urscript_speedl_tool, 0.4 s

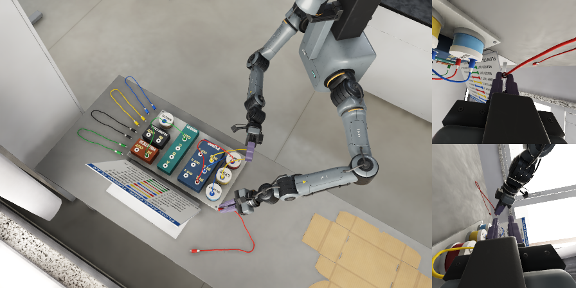R 197 1344 567, -19 0 -98, 0 -100 0, 20. L 89 1387 357, -80 59 -13, 16 0 -99, 12. Base. Camera 2249, 4 91 42, 100 -4 0

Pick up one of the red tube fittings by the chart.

speedl(in_tool([0.000, 0.000, 0.000, 0.00, 0.00, 0.00]), a=5) # right
rq_move(201) # right
speedl(in_tool([0.047, -0.140, -0.163, 0.29, 0.01, 0.22]), a=5) # left
rq_move(255) # left
set_base([0.000, 0.000, 0.000])
